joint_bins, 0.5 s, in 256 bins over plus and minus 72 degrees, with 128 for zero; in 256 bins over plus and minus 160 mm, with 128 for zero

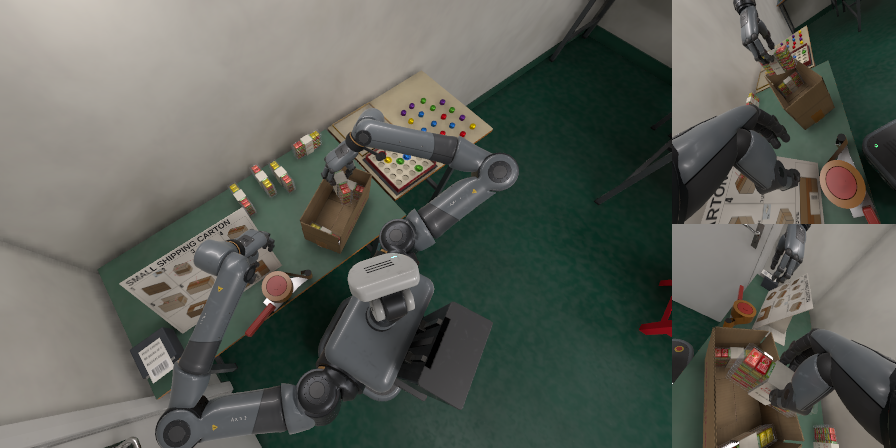R joints 74 141 -64 134 148 -62 -46, 360 -357 1075, 0 0 -100, 62 79 0, 32, tips 17 22 123, 26 71 125, 6 71 124, -14 43 57. L joints 79 60 -49 125 107 -73 -3, 431 -8 1079, -1 9 -100, -5 99 9, 43, tips 17 -17 123, 26 -77 125, 6 -77 124, -13 -40 67. Torso joints 603. Base. Camera 79 119 1968, 21 -33 -92, -87 -49 -2

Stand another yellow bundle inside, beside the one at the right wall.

123 125 118 130 124 139 120 47 128 128 128 128 128 128 128 128 128 128 128 128 128 128 128 128 128 128 128 116 128 128 128 128 128 128 128 128 128 128 128 128 128 128 128 128
